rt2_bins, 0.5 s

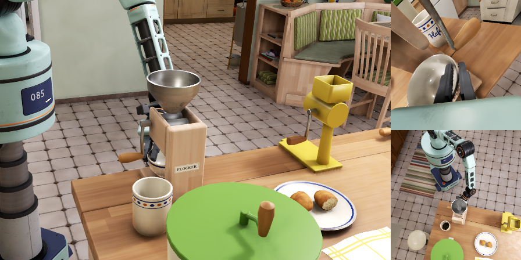R 670 -218 52, 20 -87 -45, -97 -10 -24, 10. Camera 1083 -1070 609, -29 85 -44, 93 35 6

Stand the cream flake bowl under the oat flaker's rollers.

0 128 127 126 128 129 128 146
